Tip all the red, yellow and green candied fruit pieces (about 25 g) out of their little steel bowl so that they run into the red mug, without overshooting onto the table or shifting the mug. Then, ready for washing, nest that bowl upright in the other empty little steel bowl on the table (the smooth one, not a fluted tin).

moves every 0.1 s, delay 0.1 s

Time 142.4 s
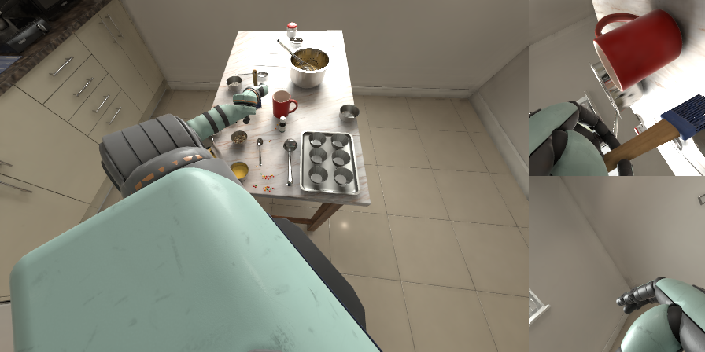C562 R584504321488525596599508511081t513490603i518589604m503590605e601498213 L485619421463536586408500460005t516474590i515449591m505463555e424595328 E552560

hold
hold
hold
L500497498
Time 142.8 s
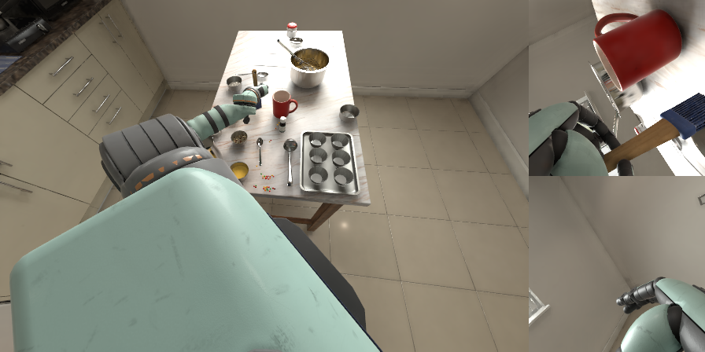C562 R584504321488525596599508511081t513490603i518589604m503590605e601498213 L485620421463536586408500460005t516474590i515449591m505463555e424595328 E552560

hold
hold
hold
L501499498502499502500
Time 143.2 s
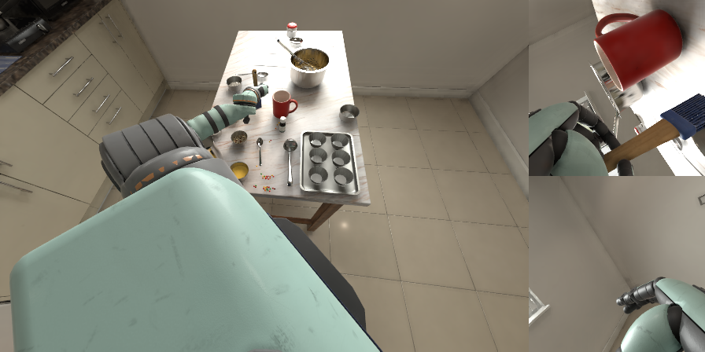C562 R584504321488525596599508511081t513490603i518589604m503590605e601498213 L485619421463536586408500460005t516474590i515449591m505463555e424595328 E552560

L501500497504498503500
L501502497507497504500
L500503497510496506500
L500504497511496508500
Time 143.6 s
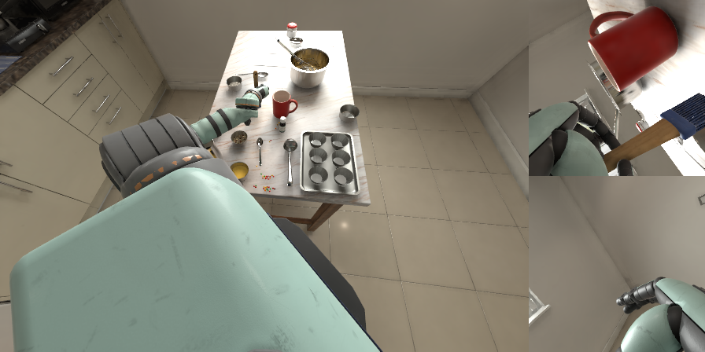C562 R584504321488525596599508511081t513490603i518589604m503590605e601498213 L485620421458527587410499457005t516474590i515449591m505463555e428600325 E552560

L500504498510496507500e512512494
L500504499507497504500
L500503499503499502500
L499501499
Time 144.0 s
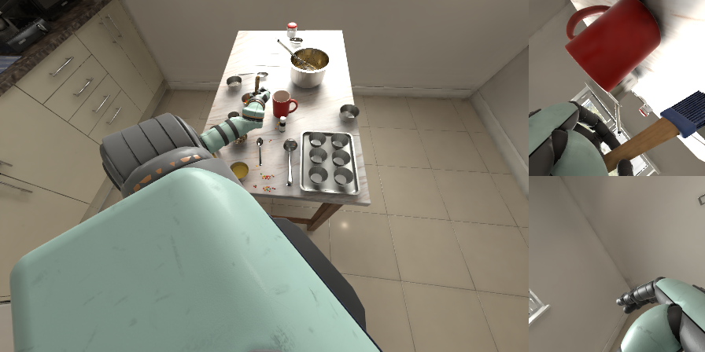C562 R584504321488525596599508511081t513490603i518589604m503590605e601498213 L485622420452512587412497452005t516474590i515449591m505463555e431604323 E552560

L499499499
hold
hold
hold
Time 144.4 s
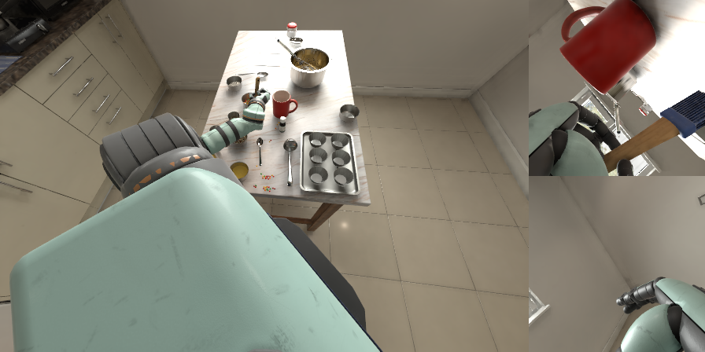C562 R584504321488525596599508511081t513490603i518589604m503590605e601498213 L485623421452512587412496452005t516474590i515449591m505463555e431604323 E552560

hold
hold
hold
L500498499t499496498
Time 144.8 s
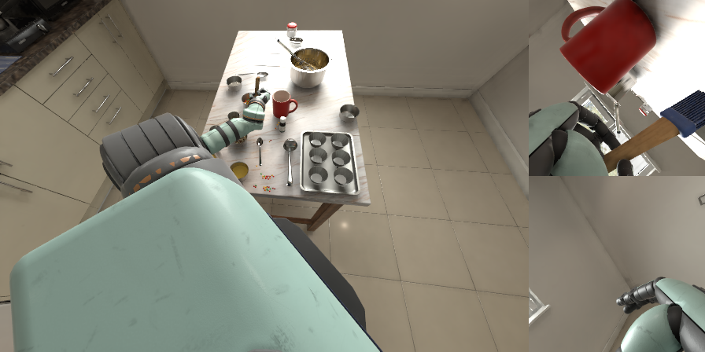C562 R584504321488525596599508511081t513490603i518589604m503590605e601498213 L485623421452512587412496452005t516474590i515449591m505463555e431604323 E552560

L500499500
L499501501500501500500
L499502501
L500501500500501500500
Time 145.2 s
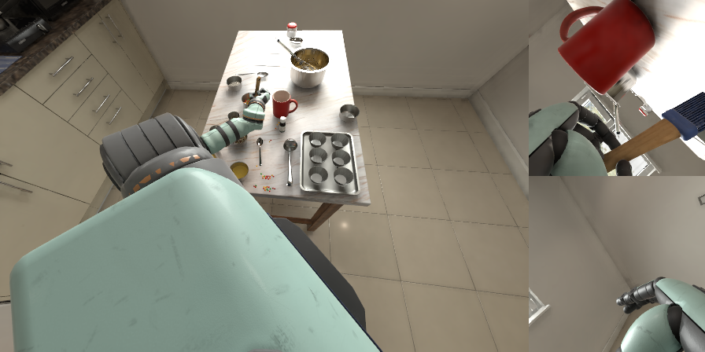C562 R584504321488525596599508511081t513490603i518589604m503590605e601498213 L485624421453512587412496453005t515474590i515449591m505463555e432604323 E552560

L501500498
L501499496
L502498494
L504498490499500500500
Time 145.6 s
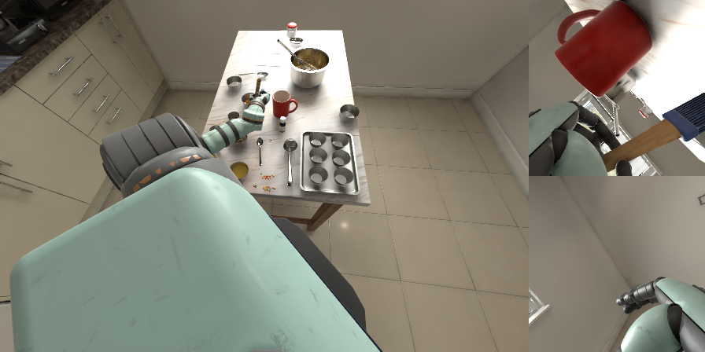C562 R584504321488525596599508511081t513490603i518589604m503590605e601498213 L485625421454512588411496454005t515474590i515449591m505463555e432604323 E552560

L507498486
L509498481498501499500
L511497478498501498500
L511497477498501499500
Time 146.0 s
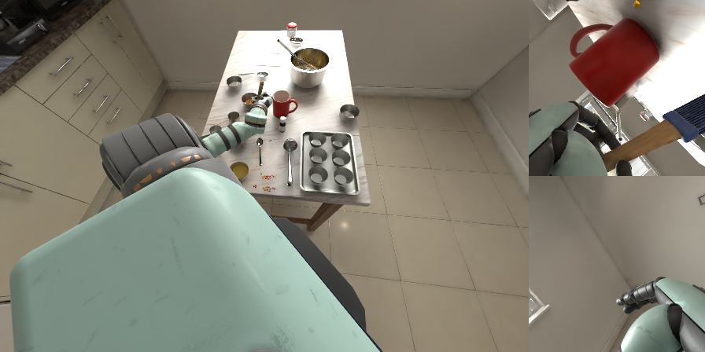C562 R584504321488525596599508511081t513490603i518589604m503590605e601498213 L489625414455515588411496455005t515474590i515449591m505463555e431606319 E552560

L511497476
L511498476499501499500
L511498476499502499500e500504491
L511498476e500504491
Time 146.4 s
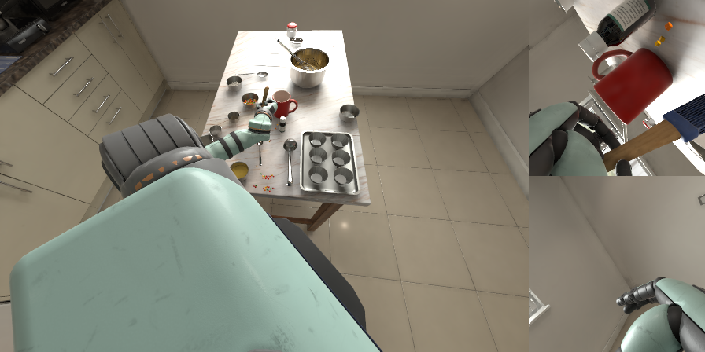C562 R584504322488525596599508511081t513490603i518589604m503590605e601498213 L494624404456518588410496456005t515474590i515449591m505463555e431609314 E552560

L510498476500501500500
L510498476500501500500
L511498476500501499500
L510498479
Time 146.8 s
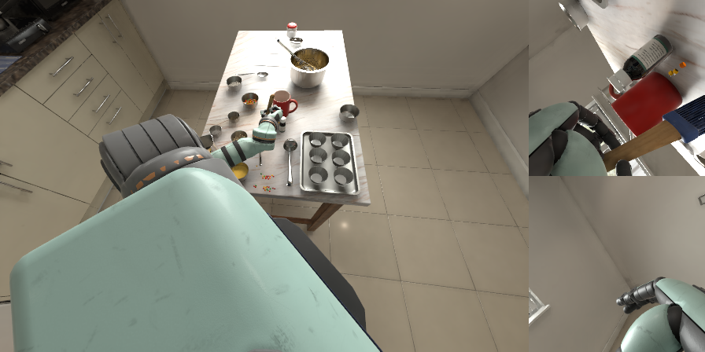C562 R584504322488525596599508511081t513490603i518589604m503590605e601498213 L499624394458518589409496458005t515474590i515449591m505463555e432612309 E552560

L507498483
L504498488
L502499493
hold
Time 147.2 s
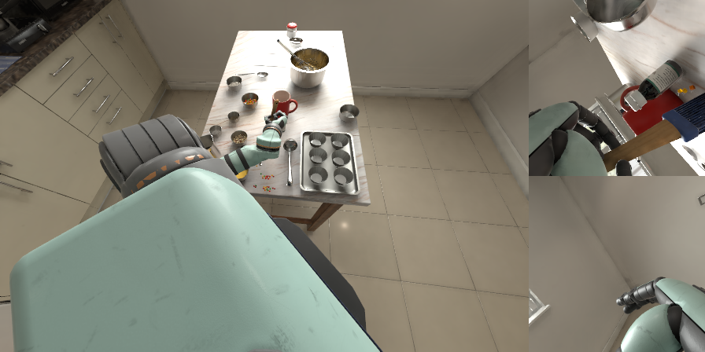C562 R584504322488525596599508511081t513490603i518589604m503590605e601498214 L502624388459519589409497458005t515474590i515449591m505463555e434613306 E552560

L500498498
hold
hold
hold
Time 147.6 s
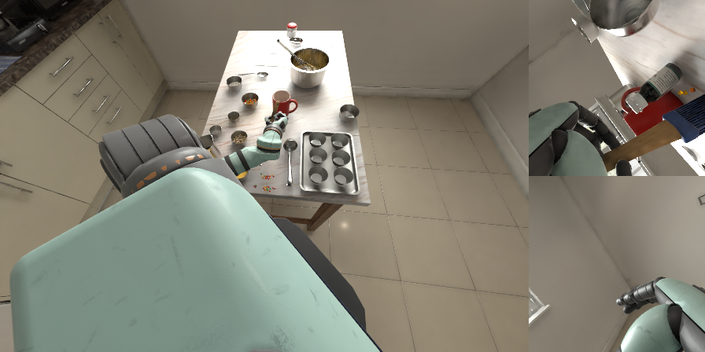C562 R584504322488525596599508511081t513490603i518589604m503590605e601498213 L502624387459519589409497458005t515474590i515449591m505463555e434613305 E552560

hold
L499497500
L498492504
L497487509500501500500
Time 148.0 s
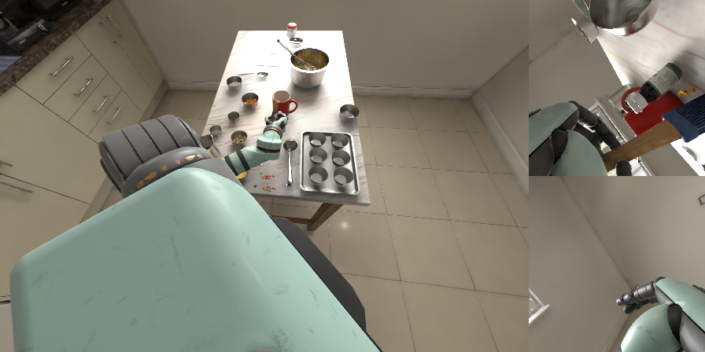C562 R584504322488525596599508511081t513490603i518589604m503590605e601498213 L501624388458519589409497458005t515474590i515449591m505463555e433613306 E552560

L497487511500506500500
L497489510500512500500
L498491508500516500500
L500492507500518500500
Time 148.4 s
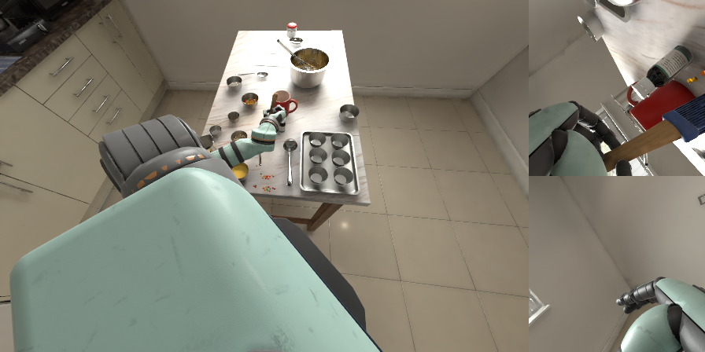C562 R584504322488525596599508511081t513490603i518589604m503590605e601498213 L501619393470519594405496470005t515474590i515449591m505463555e425606313 E552560

L501493507500518500500e474469522
L502495506500518500500
L503496506500519500500
L503497506500519500500
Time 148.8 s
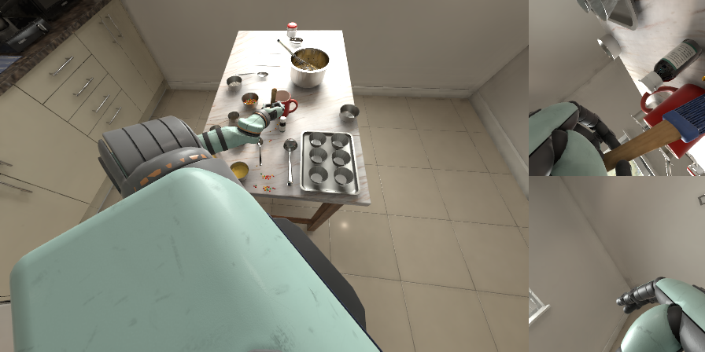C562 R584504322488525596599508511081t513490603i518589604m503590605e601498213 L503617396496519598400496497005t515474590i515449591m505463555e416593321 E552560

L504498505500518500500
L504499504500518500500t501497499
L503500504500519500500
L503502504500519500500
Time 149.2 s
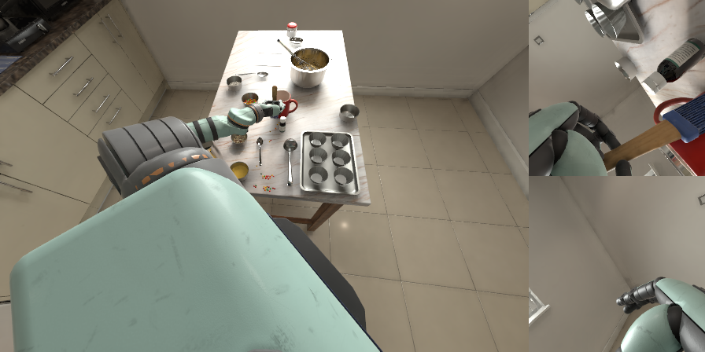C562 R584504321488525596599508511081t513490603i518589604m503590605e601498213 L505617398521519596402496522005t515474590i515449591m505463555e413589324 E552560

L503504504500517500500
L503506503500515500500
L503508503500510500500
L502509502
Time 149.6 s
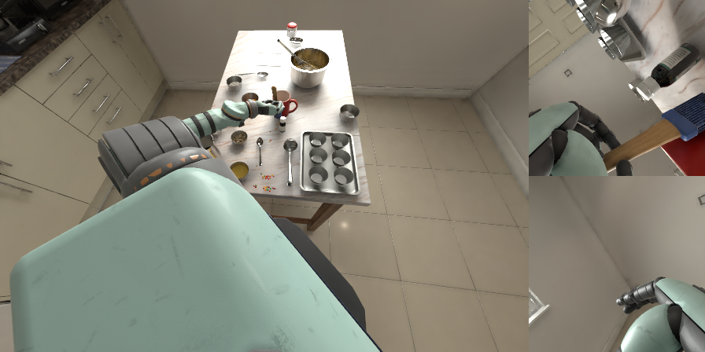C562 R584504321488525596599508511081t513490603i518589604m503590605e601498213 L507621400546519587412496548006t515474590i515450591m505463555e417591325 E552560

L502508500
L501504499
L498500496
L496499493500501500500
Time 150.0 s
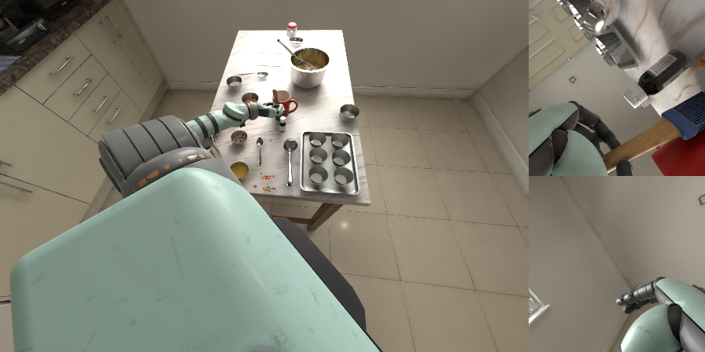C562 R584504321488525596599508511081t513490603i518589604m503590605e601498213 L508624401548519586413496549006t515474590i515450591m505463555e419593325 E552560

L494498489500502500500
L493498485500502500500
L492498483
L492498482501499500500
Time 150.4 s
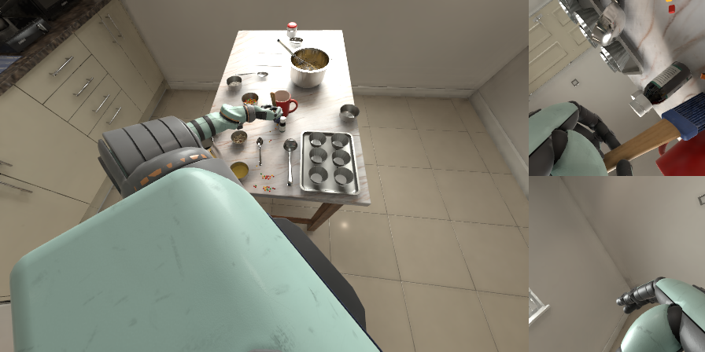C562 R584504321488525596599508511081t513490603i518589604m503590605e601498213 L506624397549519585414496551006t515474590i515450591m505463555e416593322 E552560

L492498479501495500500
L492499477500491500500
L493499475500486500500
L494498474500483500500
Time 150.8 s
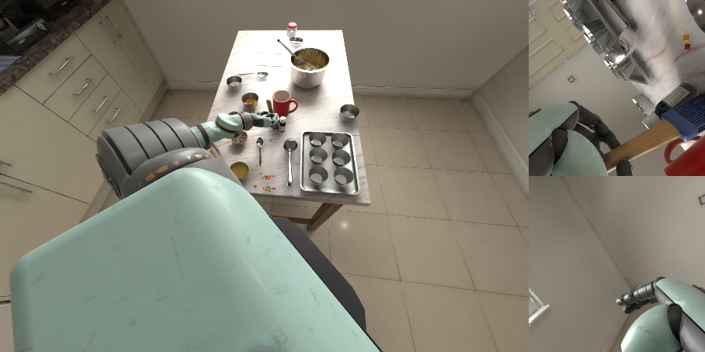C562 R584504321488525596599508511081t513490603i518589604m503590605e601498213 L502624388543519588410496544006t515474590i515450591m505463555e410593314 E552560

L497497473501483499500
L499498472501483499500
L500499471500486500500
L500498471500489500500
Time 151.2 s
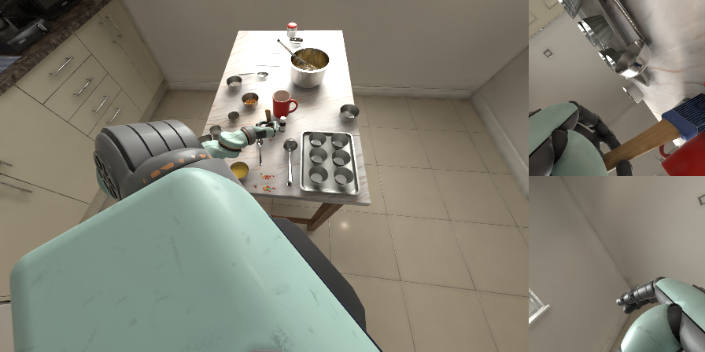C562 R584504322488525596599508511081t513490603i518589604m503590605e601498214 L499624376516519597402496517006t515474590i515450591m505463555e409598299 E552560

L499498472500492500500
L500498472501495500500
L501498471501496500500e503505473
L501498472
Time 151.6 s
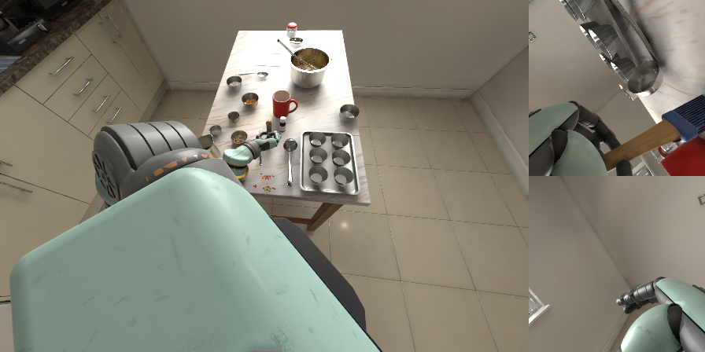C562 R584504322488525596599508511081t513490603i518589604m503590605e601498214 L499624364505519598400496506006t515474590i515450591m505463555e410601286 E552560

L502499472500499500500
L503499472
L503498472
L502498472
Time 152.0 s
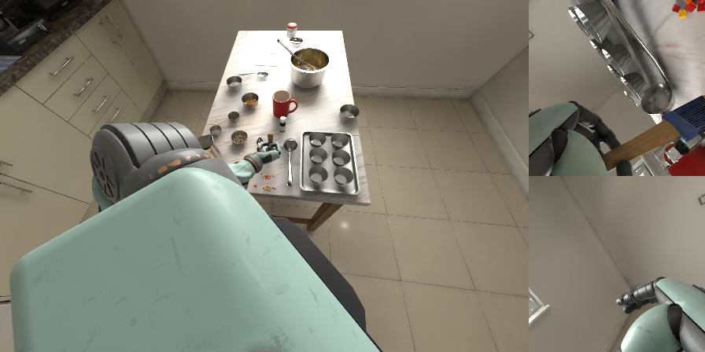C562 R584504322488525596599508511081t513490603i518589604m503590605e601498214 L500624351503519598400496504006t515474590i515450591m505463555e412601275 E552560

L501498473500502500500
L500498474500504500500
L500499476500504500500
L499499479500503500500
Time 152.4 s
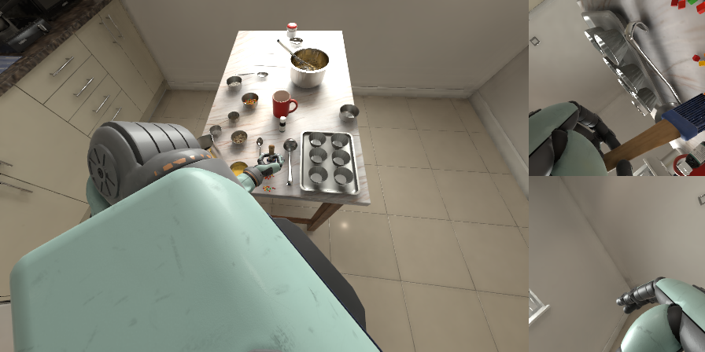C562 R584504322488525596599508511081t513490603i518589604m503590605e601498214 L500624341506519598400496507006t515474590i515450591m505463555e411599267 E552560

L499499485
L499499492501501499500
hold
L500499499500501500500
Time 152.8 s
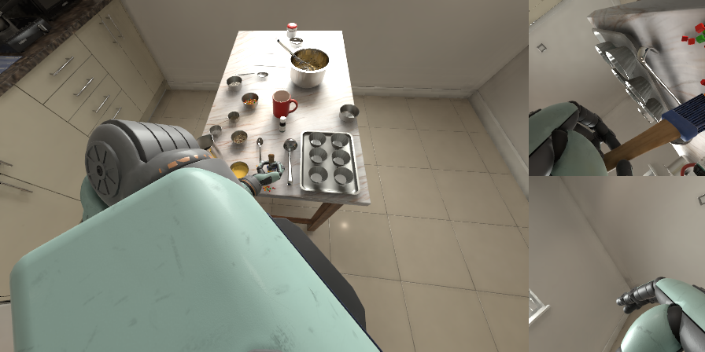C562 R584504322488525596599508511081t513490603i518589604m503590605e601498214 L500624334509519598401496510006t515474590i515450591m505463555e412596259 E552560

hold
hold
hold
hold
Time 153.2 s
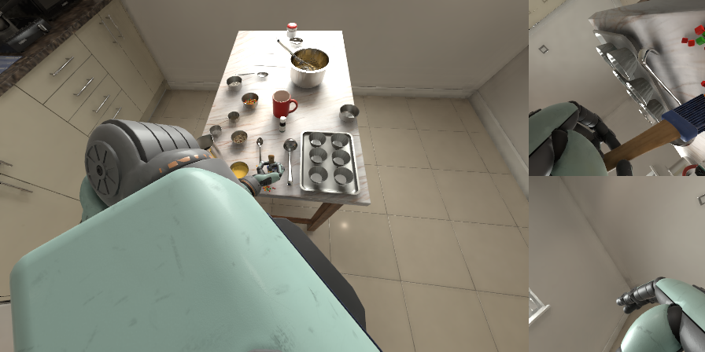C562 R584504322488525596599508511081t513490603i518589604m503590605e601498214 L500624334510519598401496511006t515474590i515450591m505463555e411596259 E552560

hold
L499499500
hold
hold
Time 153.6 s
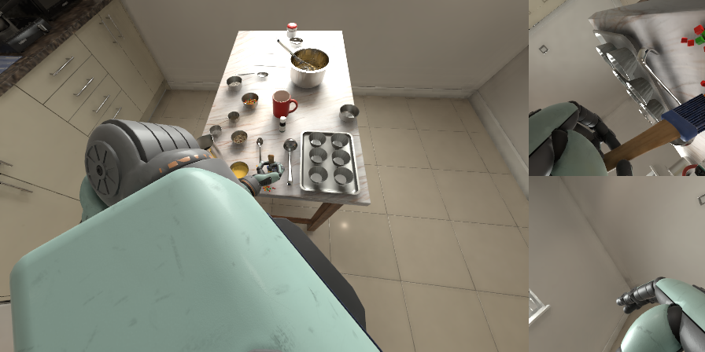C562 R584504322488525596599508511081t513490603i518589604m503590605e601498214 L500625334510519598401496511006t515474590i515450591m505463555e411596259 E552560

hold
hold
hold
Le495500511
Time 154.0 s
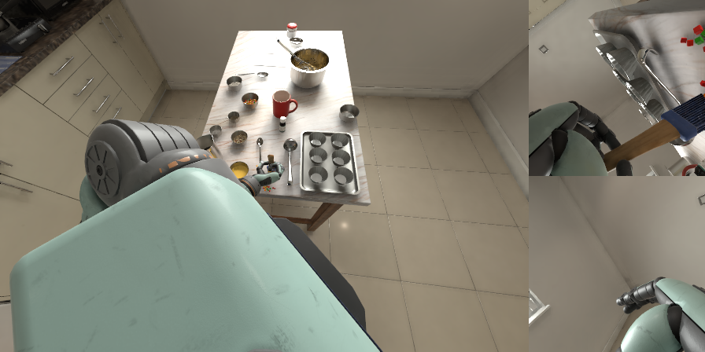C562 R584504322488525596599508511081t513490603i518589604m503590605e601498214 L500625334510519598401496511006t515474590i515450591m505463555e411596259 E552560

Le485498534
Le480495552
Le483493560
L500499500e490493563
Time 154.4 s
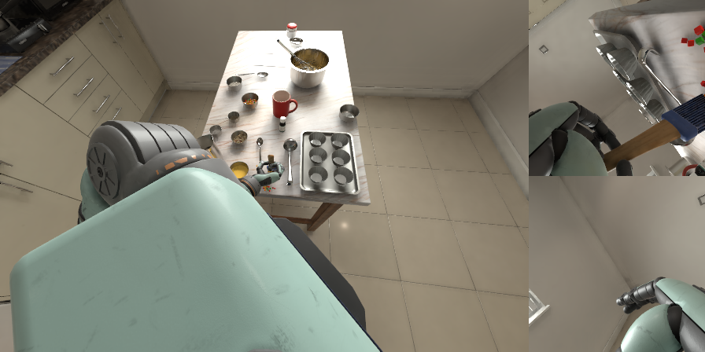C562 R584504322488525596599508511081t513490603i518589604m503590605e601498214 L500625334510518598401496511006t515474590i515450591m505463555e406595273 E552560

Le496492562
Le503491562
Le509491558
Le514491554
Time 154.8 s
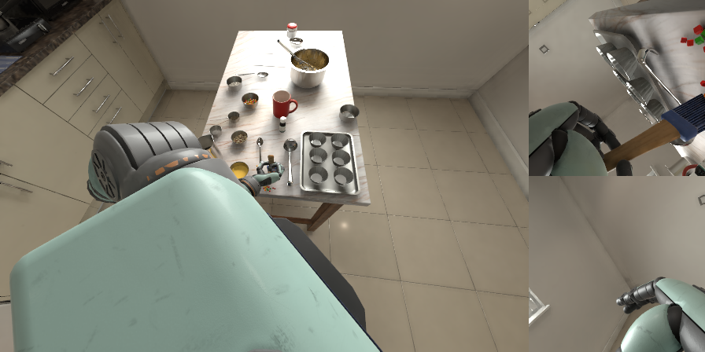C562 R584504322488525596599508511081t513490603i518589604m503590605e602498214 L500625334510518598401496511006t515474590i515450591m505463555e405590306 E552560

Le518491551
Le522492547
L500496501e519491537
L499491506e509489522
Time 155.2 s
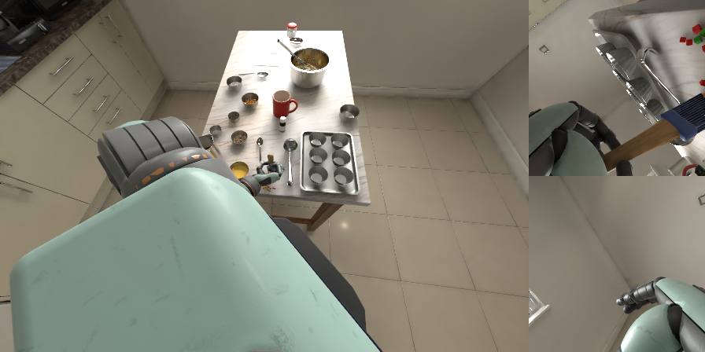C562 R584504322488525596599508511081t513490603i518589604m503590605e601498214 L500624335510518598401496511006t515474590i515450591m505463555e413585326 E552560

L494486510500497500500e499487509
L484484511500492500500e491487500
L476485511500488500500e487489493
L472490510500484500500e486495488
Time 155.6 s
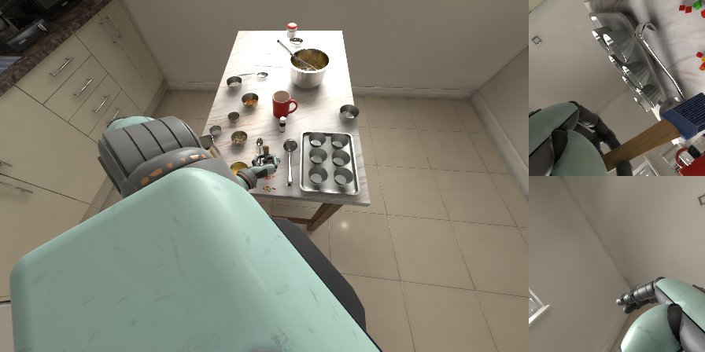C562 R584504322488525596599508511081t513490603i518589604m503590605e601498213 L493619340500519598400496501006t515474590i515450591m505463555e410579328 E552560

L474497509500483500500
L480506507501485500500
L488512504501489500500
L495512501
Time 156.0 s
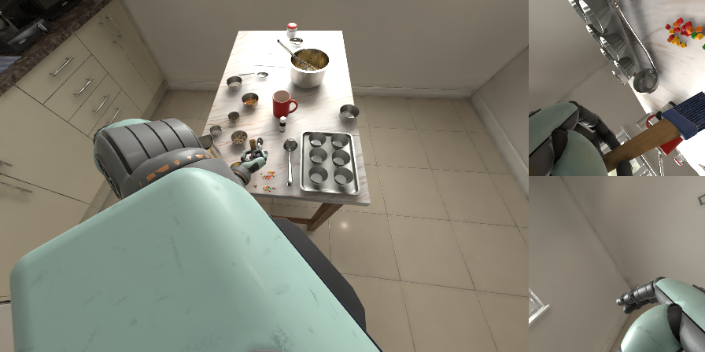C562 R584504322488525596599508511081t513490603i518589604m503590605e602498214 L484621344479518596402496480006t515474590i515450591m505463555e407582321 E552560

L498509499
L500506498
L500503497
L501500495499499500500
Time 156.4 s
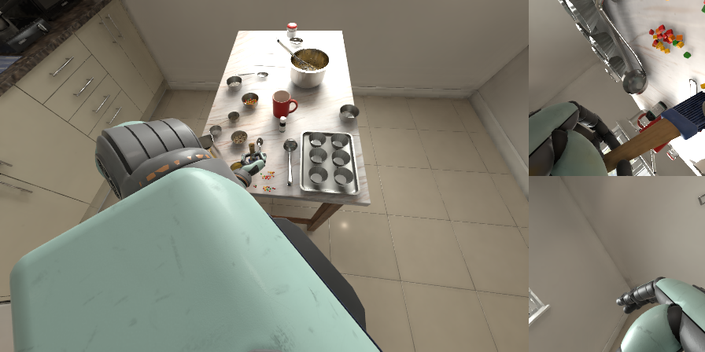C562 R584504322488525596599508511081t513490603i518589604m503590605e601498214 L483624344478518596402496478006t515474590i515450591m505463555e407584320 E552560

L502499491499498500500
L504498487500497500500
L505498486501493500500
L506498487501488500500
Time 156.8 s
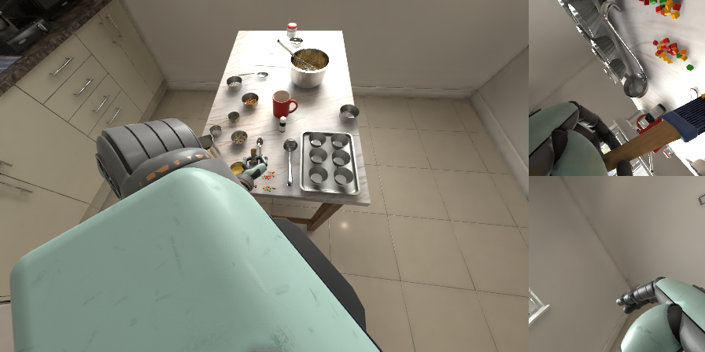C562 R584504322488525596599508511081t513490603i518589604m503590605e602498214 L485625339472519594404496472006t515474590i515450591m505463555e409591314 E552560

L507498489500484500500
L507498492500482500500e523534469
L506499494500482500500e526531471
L507499496500483500500
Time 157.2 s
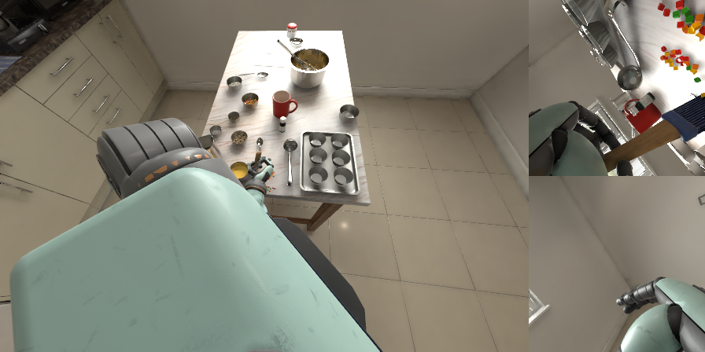C562 R584504322488525596599508511081t513490603i518589604m503590605e601498214 L487625336451518585413496451006t515474590i515450591m505463555e415602303 E552560

L507498498500483500500
L506498498500482500500
L506499498501482500500
L506498499501482500500
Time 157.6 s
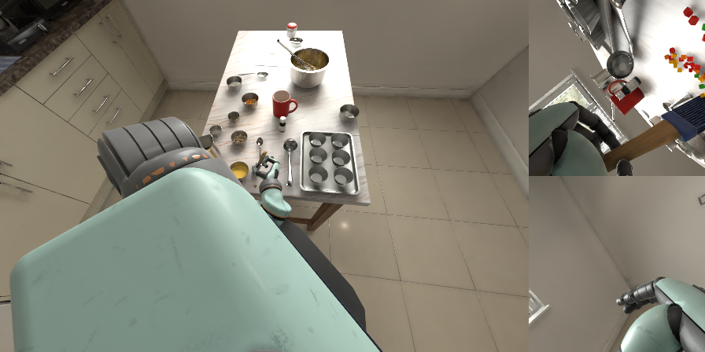C562 R584504322488525596599508511081t513490603i518589604m503590605e601498214 L489625335428518566432496427006t515474590i515450591m505463555e432616287 E552560

L506498500500483499500
L506499500500483499500
L507499500500483500500
L509498501500484500500
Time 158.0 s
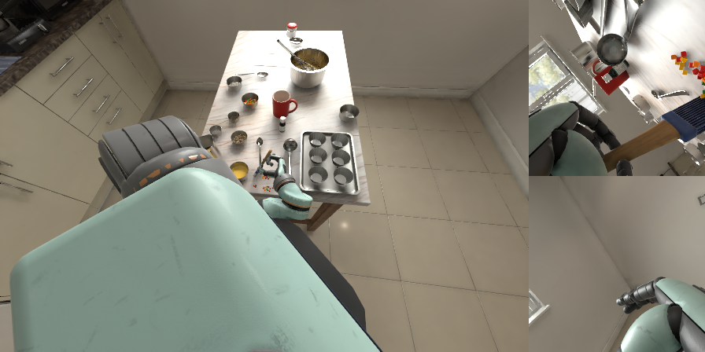C562 R584504322488525596599508511081t513490603i518589604m503590605e601498214 L491625334414519547451496413006t515474590i515450591m505463555e444620281 E552560

L509498501500488500500e531504495
L507499500500493500500e520502499
L504499500500496500500e512501500
Lt499497500i500505498
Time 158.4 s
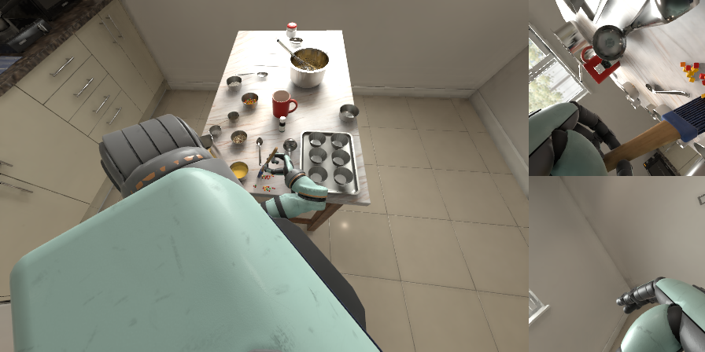C562 R584504322488525596599508511081t513490603i518589604m503590605e601498214 L495624334407518533466496406006t515474590i515450591m505463555e457621277 E552560

hold
hold
hold
Lt501495498
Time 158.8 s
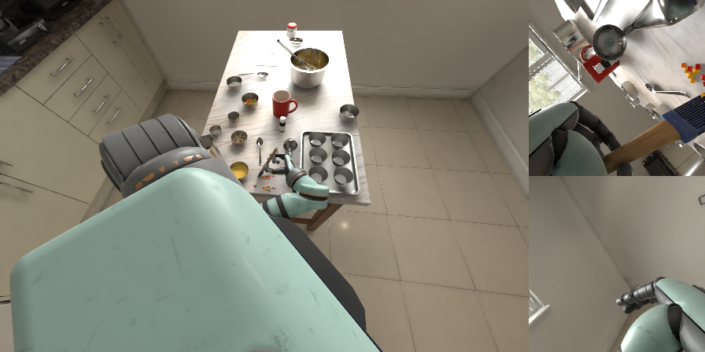C562 R584504322488525596599508511081t513490603i518589604m503590605e601498214 L495624334407518532467496406006t514475591i515451591m505463555e459622277 E552560

hold
hold
hold
L494494499
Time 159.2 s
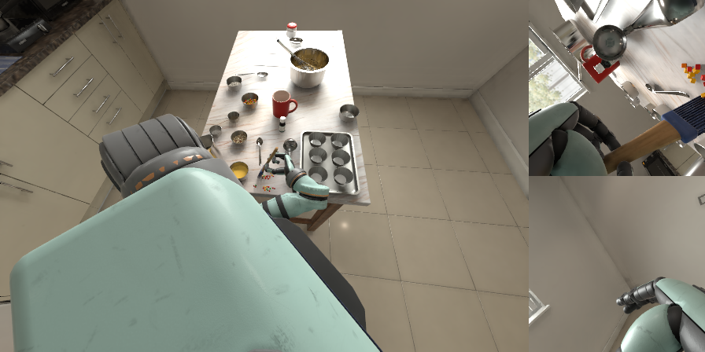C562 R584504322488525596599508511081t513490603i518589604m503590605e601498214 L495624334407518532467496406006t515475591i515450591m505463555e459622277 E552560

L489488497
L482486488500497500500
L476487479500495500500
L477495477500494500500
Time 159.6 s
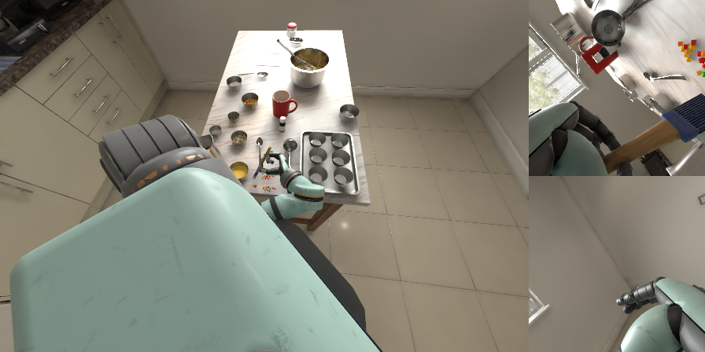C562 R584504322488525596599508511081t513490603i518589604m503590605e601498214 L487619329406519529470496405006t515475591i515450591m505463555e453620272 E552560

L482504481500494500500e489495484
L489509489e492497494
L496510496e496499499
L499507499
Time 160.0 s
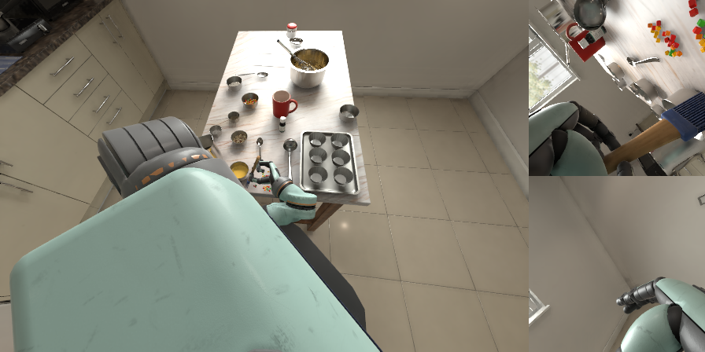C562 R584504322488525596599508511081t513490603i518589604m503590605e601498214 L483622324405519524475496403006t515475591i515450591m505463555e450619268 E552560

L500504500
L502501500500499500500
L504499500e506502504
L507499500500499500500e508503506
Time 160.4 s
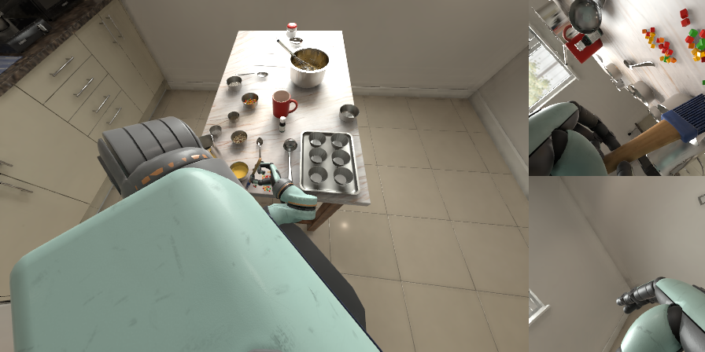C562 R584504322488525596599508511081t513490603i518589604m503590605e601498214 L483624324404518523476496403006t515475591i515450591m505463555e450619268 E552560

L510499500500498500500e512503506
L512499501e514503506
L513499501500499499500e514502507
L513499499e514502506
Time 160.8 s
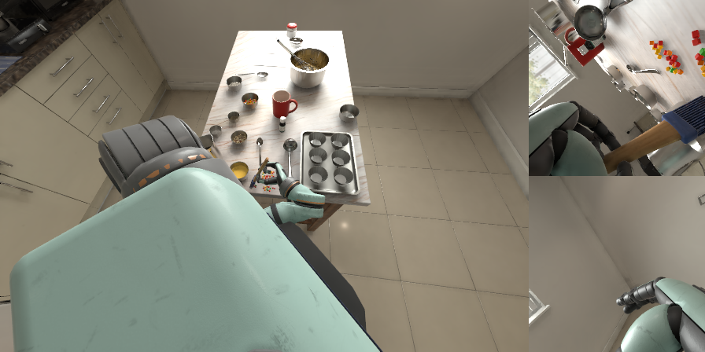C562 R584504322488525596599508511081t513490603i518589604m503590605e601498214 L489625325404519521478496403006t515475591i515450591m505463555e457620271 E552560

L513498499e514502504
L512499499i500503499e512502504
L510499499e510501504
L506498499e507500503
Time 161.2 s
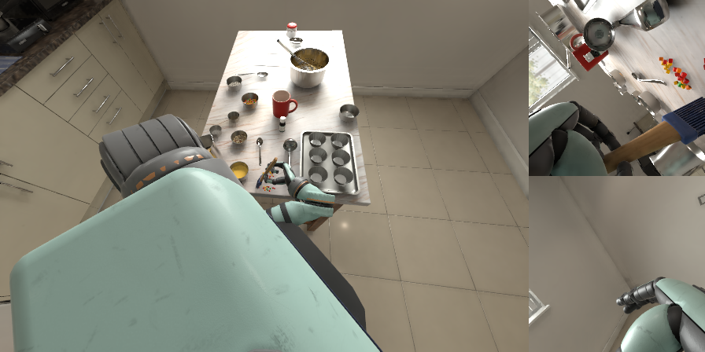C562 R584504322488525596599508511081t513490603i518589604m503590605e601498214 L495624324404519521478496403006t515475591i515450592m505463555e462621273 E552560

L503499499e504500503
L501499499
hold
hold
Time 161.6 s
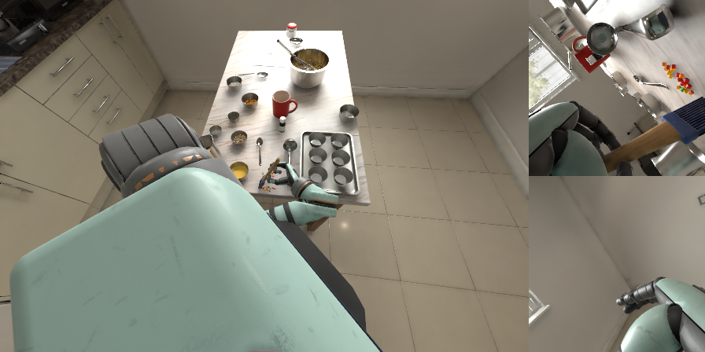C562 R584504322488525596599508511081t513490603i518589604m503590605e601498214 L496625324404519521478496403006t515475591i515450592m505463555e463621274 E552560

hold
hold
hold
L498494506
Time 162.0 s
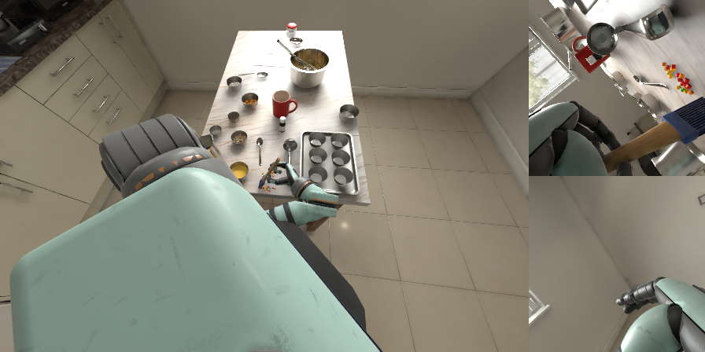C562 R584504322488525596599508511081t513490603i518589604m503590605e601498214 L496625324404519521478496403006t515475591i515450592m505463555e463621274 E552560

L497490514e498502518
L498489522501505500500e494503526
L500488527500511500500e488502529
L499488529499514498500e483500531
